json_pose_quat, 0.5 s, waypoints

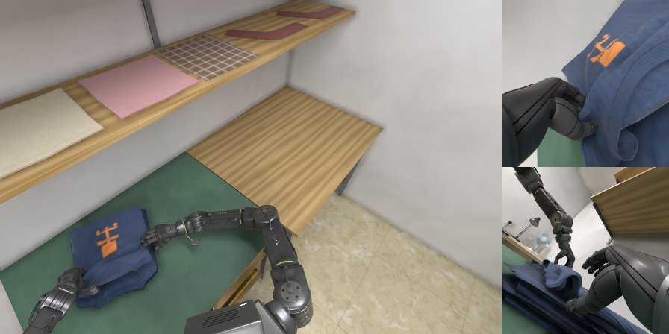R 570 17 860, 20 82 -53, 12 52 85, 55, tips 12 5 105, 18 73 105, 3 73 105, -11 74 103, -23 74 92. L 617 253 841, 15 1 -99, -97 20 -15, 20, tips 13 -23 104, 17 -56 105, 3 -56 105, -10 -51 102, -23 -51 92. Base. Camera 45 -16 1766, 49 -44 -75, -65 -76 2
{"right": {"position": [0.570, 0.017, 0.860], "rotation": [0.057, 0.101, 0.870, 0.480], "gripper": 0.055, "thumb": [0.012, 0.005, 0.105], "index": [0.018, 0.073, 0.105], "middle": [0.003, 0.073, 0.105], "ring": [-0.011, 0.074, 0.103], "little": [-0.023, 0.074, 0.092]}, "left": {"position": [0.617, 0.253, 0.841], "rotation": [0.064, -0.630, 0.773, -0.043], "gripper": 0.020, "thumb": [0.013, -0.023, 0.104], "index": [0.017, -0.056, 0.105], "middle": [0.003, -0.056, 0.105], "ring": [-0.010, -0.051, 0.102], "little": [-0.023, -0.051, 0.092]}, "base": [0.000, 0.000, 0.000]}

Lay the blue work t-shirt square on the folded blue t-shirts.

{"right": {"position": [0.584, 0.066, 0.857], "rotation": [0.059, 0.105, 0.867, 0.483], "thumb": [0.013, 0.004, 0.104], "ring": [-0.011, 0.073, 0.103]}, "left": {"position": [0.617, 0.253, 0.840], "gripper": 0.021, "thumb": [0.012, -0.022, 0.104], "ring": [-0.010, -0.050, 0.102], "little": [-0.023, -0.052, 0.092]}}
